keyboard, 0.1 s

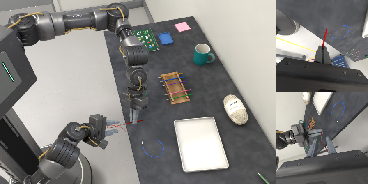R -118 921 558, 63 58 51, -14 74 -66, 28. L -47 978 621, -9 86 -50, 74 -28 -61, 3. Camera 1081, -2 78 62, 100 3 0

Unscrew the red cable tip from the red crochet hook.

R> d1 f1 w1 L> x3
